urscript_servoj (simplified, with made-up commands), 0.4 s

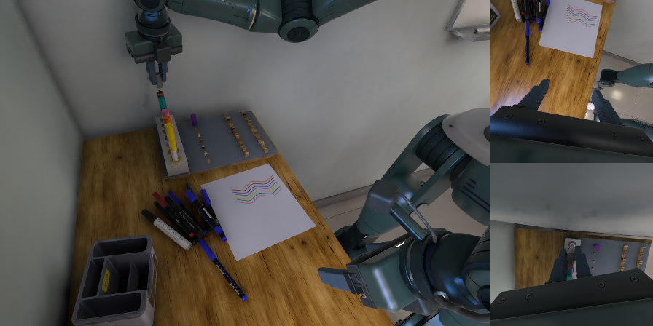R joints 38 42 -6 63 22 -96 62, 501 -574 170, 4 -27 -96, -98 -19 1, 15. L joints 60 34 -89 108 71 -54 -19, 373 -1 131, 0 -50 -87, -100 2 -1, 80. Torso joints 466. Base. Camera 603 86 501, -34 -63 -70, -89 45 4
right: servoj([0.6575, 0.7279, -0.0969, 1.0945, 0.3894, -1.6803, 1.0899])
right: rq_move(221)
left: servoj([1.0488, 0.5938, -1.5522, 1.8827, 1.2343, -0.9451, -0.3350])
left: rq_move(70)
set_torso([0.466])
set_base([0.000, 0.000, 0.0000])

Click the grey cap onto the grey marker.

right: servoj([0.6588, 0.7122, -0.1045, 1.0641, 0.3794, -1.6498, 1.0920])
right: rq_move(255)
